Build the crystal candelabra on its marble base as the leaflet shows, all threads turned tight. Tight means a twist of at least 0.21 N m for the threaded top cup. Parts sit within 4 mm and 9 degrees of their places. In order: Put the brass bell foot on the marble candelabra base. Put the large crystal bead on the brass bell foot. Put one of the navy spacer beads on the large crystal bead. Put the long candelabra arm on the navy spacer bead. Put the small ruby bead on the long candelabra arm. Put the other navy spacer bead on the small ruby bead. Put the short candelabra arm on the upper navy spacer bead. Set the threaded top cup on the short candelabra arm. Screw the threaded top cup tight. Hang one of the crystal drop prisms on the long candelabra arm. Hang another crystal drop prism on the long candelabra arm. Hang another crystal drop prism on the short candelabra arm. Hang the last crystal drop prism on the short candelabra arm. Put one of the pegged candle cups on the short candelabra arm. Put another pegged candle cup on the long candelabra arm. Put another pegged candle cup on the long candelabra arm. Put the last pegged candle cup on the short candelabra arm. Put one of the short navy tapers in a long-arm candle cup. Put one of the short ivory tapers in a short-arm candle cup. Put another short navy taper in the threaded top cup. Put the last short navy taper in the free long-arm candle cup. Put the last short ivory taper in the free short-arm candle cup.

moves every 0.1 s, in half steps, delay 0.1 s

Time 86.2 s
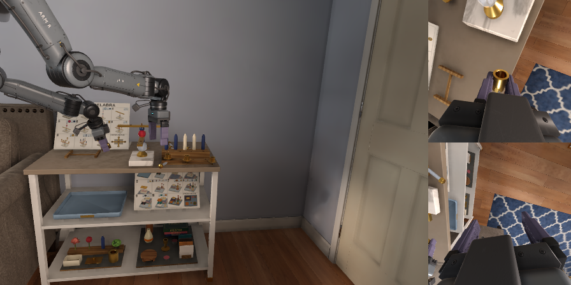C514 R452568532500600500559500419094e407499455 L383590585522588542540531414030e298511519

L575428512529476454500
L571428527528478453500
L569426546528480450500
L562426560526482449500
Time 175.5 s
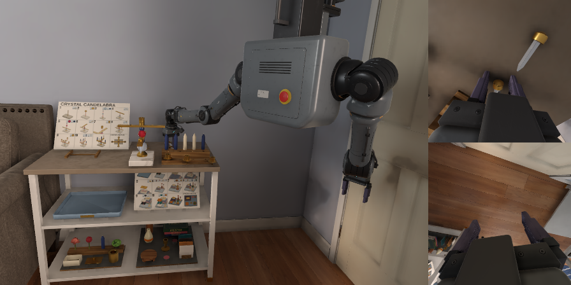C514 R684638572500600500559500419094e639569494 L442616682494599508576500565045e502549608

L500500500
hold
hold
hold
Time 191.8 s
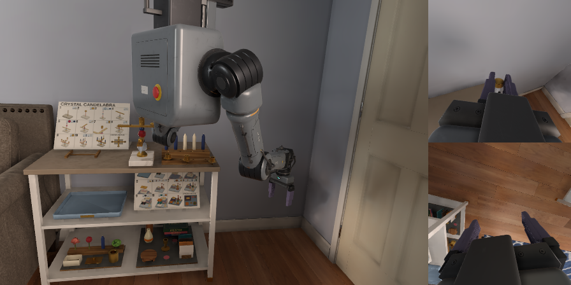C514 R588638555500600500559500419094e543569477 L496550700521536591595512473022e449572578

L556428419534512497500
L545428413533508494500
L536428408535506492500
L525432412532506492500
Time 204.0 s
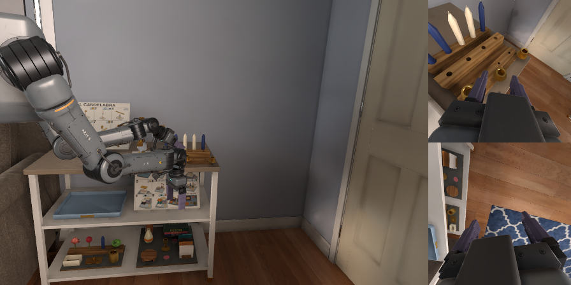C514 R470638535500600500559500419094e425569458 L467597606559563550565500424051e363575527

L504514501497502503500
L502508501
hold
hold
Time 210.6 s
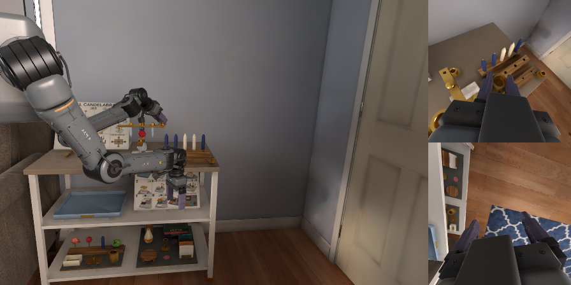C514 R470638535500600500559500419094e425569458 L441563624543564563582502442030e351570557

hold
hold
hold
hold
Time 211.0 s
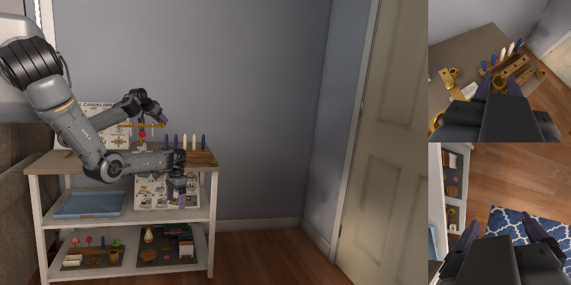C514 R470638535500600500559500419094e425569458 L441563624543564563582502442051e351570557

L500498500
hold
L498496499
L495492493
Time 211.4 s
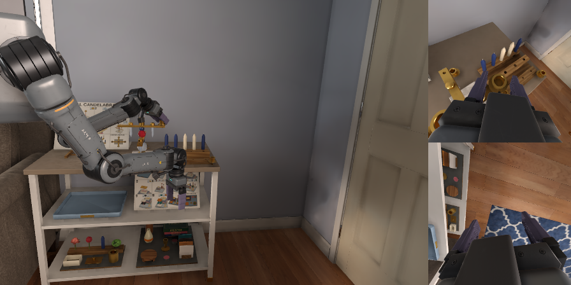C514 R470638535500600500559500419094e425569458 L441563623543564563582502442051e351570557

L490484490500498503500
L483476489
L474472507503498505500
L469470529507498511500
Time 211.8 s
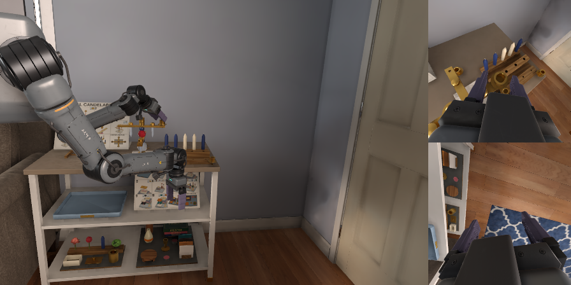C514 R470638535500600500559500419094e425569458 L437558622541564564582504443051e345566567

L465474559507496516500
L462478588509494520500
L457486604509494523500
L450492609508496525500
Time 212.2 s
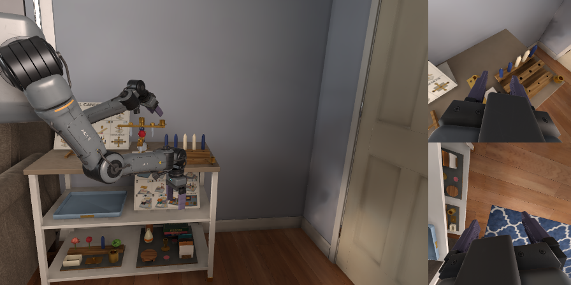C514 R470638535500600500559500419094e425569458 L430554637531565570583518447051e344561574

L444498609505496525500
L439500607503496525500
L434500603500498526500
L428498598498500524500e512478517
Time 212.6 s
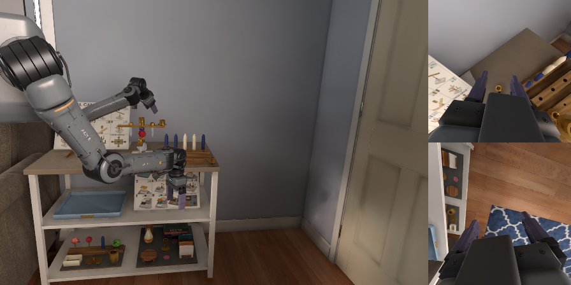C514 R470638535500600500559500419094e425569458 L416553664514568572578537449051e346556578

L423498592494502523500
L419500586491504524500
L413500584487506523500
L407500576482510519500
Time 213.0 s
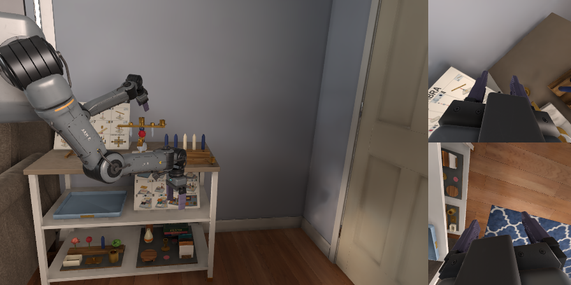C514 R470638535500600500559500419094e425569458 L398553683503575566569547444051e348550583

L407500564476516514500
L411502546470524509500
L423508525466532503500
L443518503465538495500
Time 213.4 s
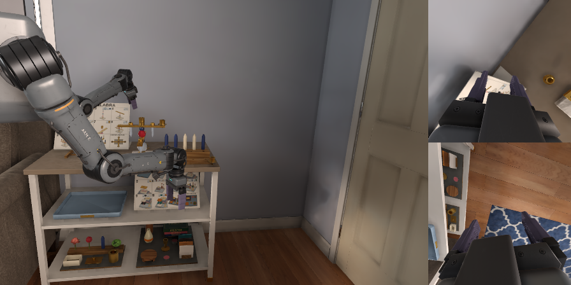C514 R470638535500600500559500419094e425569458 L380554694506586550556539427051e349543588

L474536479467542483500
L505552455470544473500
L532566441477544468500
L551572434483542463500
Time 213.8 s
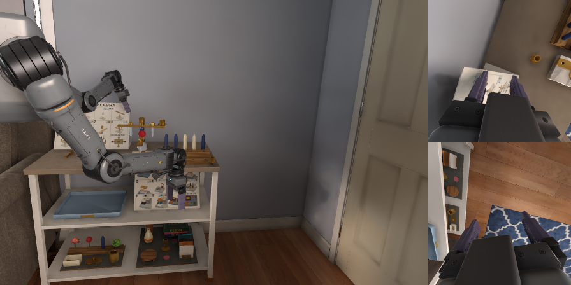C514 R470638535500600500559500419094e425569458 L378564686536591520527510404051e355540588

L564574431487540459500
L572570430493538455500
L570570436497532459500
L561576447498524465500
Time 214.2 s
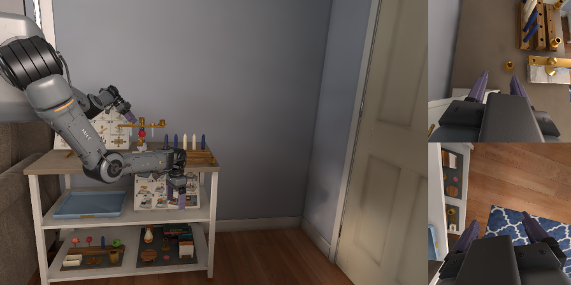C514 R470638535500600500559500419094e425569458 L393580671566575500500500400051e366543581

L544580461499518473500
L526576477500510484500
L512562489501504493500
L503544497
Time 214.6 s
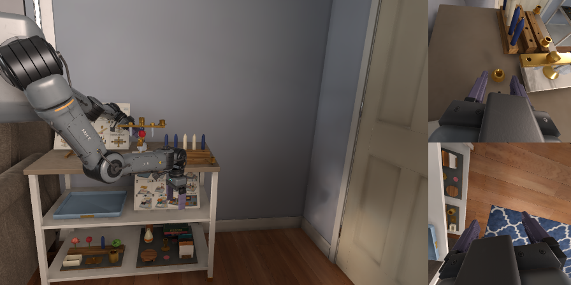C514 R470638535500600500559500419094e425569458 L400597665576565493490500400051e365545580

L500526500
L499514502
L499506502
hold
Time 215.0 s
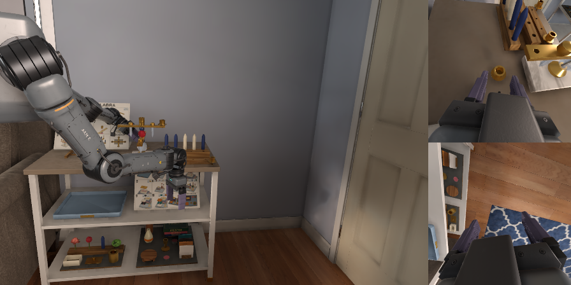C514 R470638535500600500559500419094e425569458 L400601665576565493491500400051e363545581

hold
hold
L508506499
L516514500
L524522499
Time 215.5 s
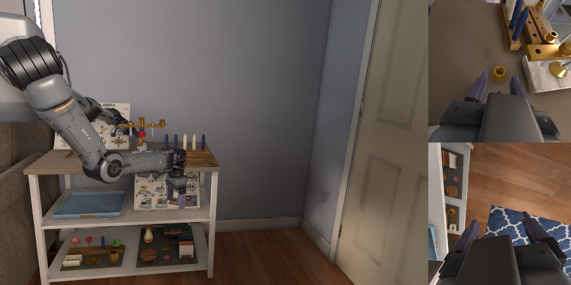C514 R470638535500600500559500419094e425569458 L401602664576565493491500400051e363545580

L531528497
L531528497500500497500
L525524497
L516514500
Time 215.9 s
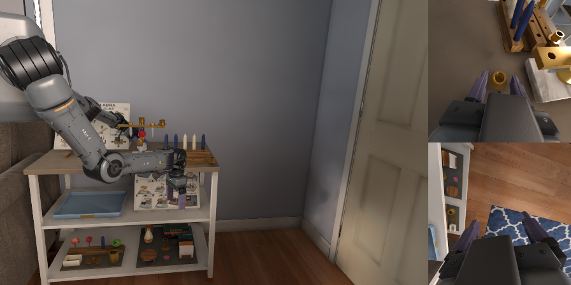C514 R470638535500600500559500419094e425569458 L408608664577564492490500400051e360544582

L510506500
hold
hold
hold
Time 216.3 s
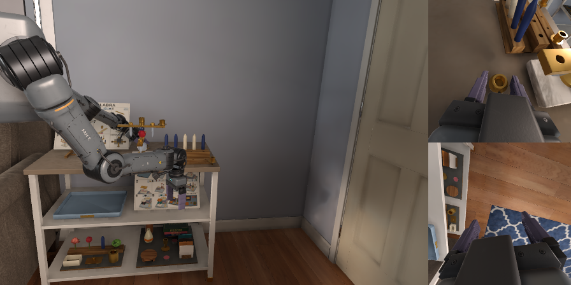C514 R470638535500600500559500419094e425569458 L410609664577564493491500400051e360544583

L500500500500500500466
hold
hold
hold
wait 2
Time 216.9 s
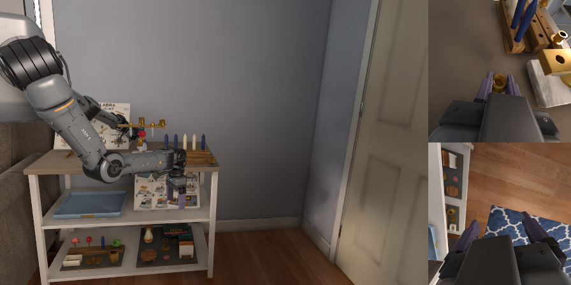C514 R470638535500600500559500419094e425569458 L410609664577564493491500400030e360544583

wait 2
L500496500
L500490500
L500474500
L500452500
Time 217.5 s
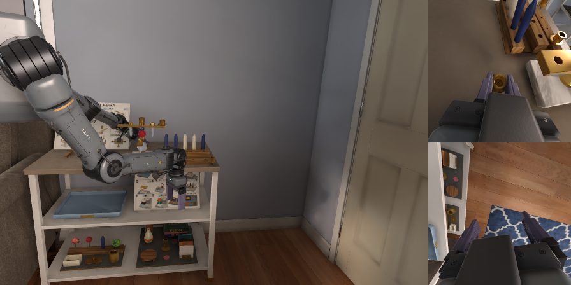C514 R470638535500600500559500419094e425569458 L409607664577564493491500400030e362544582

L500428500
L501406498
L501396493499494502500
L502396481499486502500
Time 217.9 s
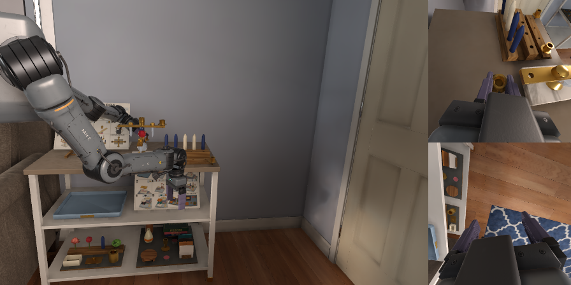C514 R470638535500600500559500419094e425569458 L409590664576564494492500400030e372543576

L504412467500480500500
L506436458500476500500
L506460458500476500500
L502482468498480499500
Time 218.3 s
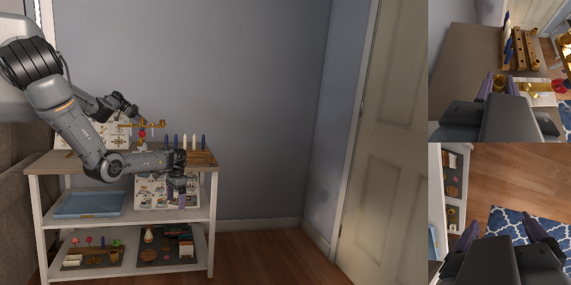C514 R470638535500600500559500419094e425569458 L410572656576565506508500400030e385545562

L501494480500488497500
L500498490501494498500
L500498497500496500500
hold
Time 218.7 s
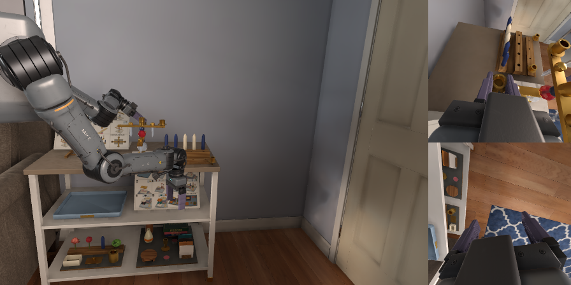C514 R470638535500600500559500419094e425569458 L410571652576564513516500401030e387546557

L500500500
hold
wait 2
L500504500
L499508502
